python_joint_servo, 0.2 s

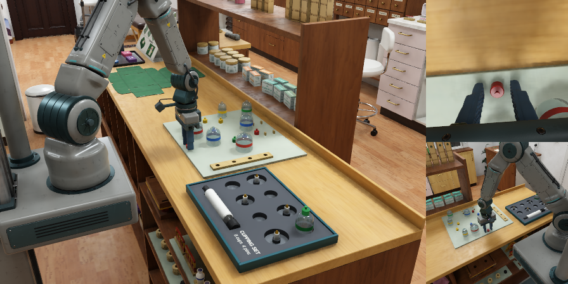R joints -37 37 -4 120 6 23 28, 421 237 25, 0 0 -100, 0 100 0, 34. Torso joints 574. Base. Camera 34 -975 649, 33 84 -44, 93 -38 -2
arm.servo_j([-0.646, 0.646, -0.076, 2.092, 0.110, 0.405, 0.486])
arm.gripper.move(0.034)
torso.move(0.574)
base.move(0.000, 0.000, 0.000)

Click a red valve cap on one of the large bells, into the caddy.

arm.gripper.move(0.000)
